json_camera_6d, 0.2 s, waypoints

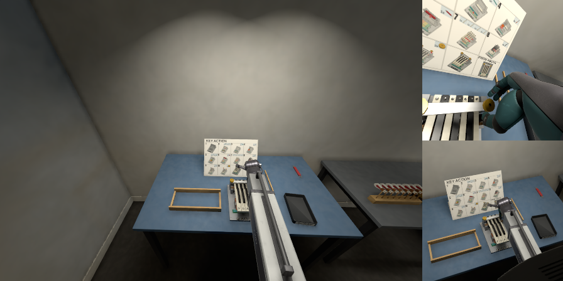R 266 269 961, -6 87 49, 57 -38 73, 35, tips 15 23 122, 24 72 123, 6 73 123, -9 31 78, -18 32 70. Base. Camera 872, 0 -83 -56
{"arm": {"position": [0.266, 0.269, 0.961], "rotation": [-0.817, -0.326, 0.475, 0.573, -0.376, 0.728], "gripper": 0.035, "thumb": [0.015, 0.023, 0.122], "index": [0.024, 0.072, 0.123], "middle": [0.006, 0.073, 0.123], "ring": [-0.009, 0.031, 0.078], "little": [-0.018, 0.032, 0.070]}, "base": [0.000, 0.000, 0.000]}

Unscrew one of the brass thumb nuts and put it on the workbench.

{"arm": {"position": [0.266, 0.269, 0.961], "rotation": [-0.474, -0.487, 0.734, 0.878, -0.198, 0.437], "gripper": 0.035, "thumb": [0.015, 0.022, 0.122], "index": [0.023, 0.072, 0.123], "middle": [0.006, 0.073, 0.123], "ring": [-0.009, 0.031, 0.077], "little": [-0.018, 0.033, 0.070]}, "base": [0.000, 0.000, 0.000]}
